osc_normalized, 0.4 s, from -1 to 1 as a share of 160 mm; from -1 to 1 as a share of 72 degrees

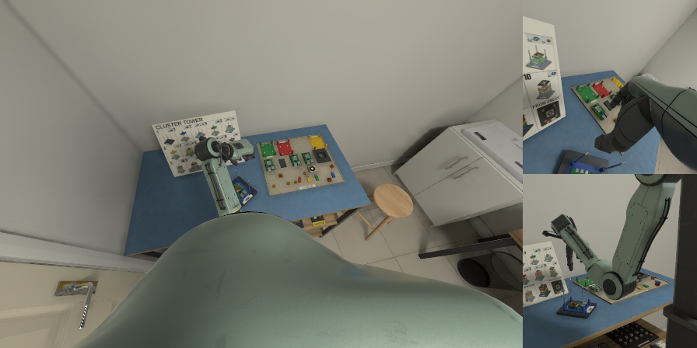R 613 -33 203, 14 -8 -99, 43 -89 13, 48, tips 19 10 149, 20 102 150, 8 52 90, -13 48 79. Base. Camera 98 -14 870, 52 -11 -85, -20 -98 0

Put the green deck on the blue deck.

[0.395, -0.359, -0.205, 0.048, -0.058, -0.116, 0.12, 0.000, 0.000, 0.000, 0.000, 0.000, 0.000, 0.000, 0.000, 0.000, 0.000, 0.000, 0.000, 0.000, 0.000, 0.000]
